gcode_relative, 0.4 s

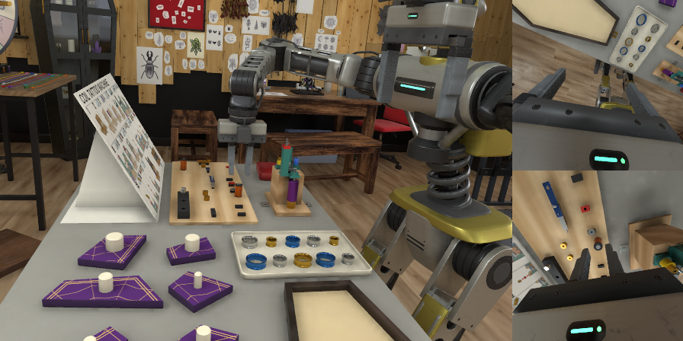R 409 -211 77, 0 0 -100, -98 17 0, 29. L 328 252 319, 0 0 -100, 0 -100 0, 110. Base. Camera 728 706 383, -35 -89 -30, -94 35 7

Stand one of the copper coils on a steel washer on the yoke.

T1 G91 G1 X-0.1 Y-0.1 Z-3.0 A-0.2 B0.1 C-0.1 S28.5
